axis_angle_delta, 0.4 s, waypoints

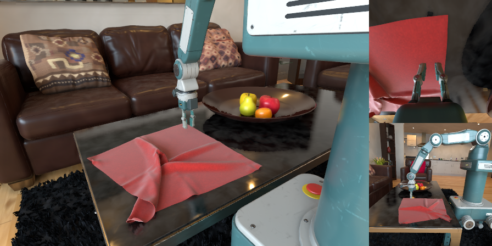R 582 -37 480, 1 0 -100, 0 -100 0, 18. Base. Camera -49 347 790, 80 -46 -38, -52 -85 -5

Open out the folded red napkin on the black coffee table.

position: -1.0 0.6 -1.2; rotation: 0.17 0.88 0.44 0.5; gripper: 1.8
base: 0.0 0.0 0.0
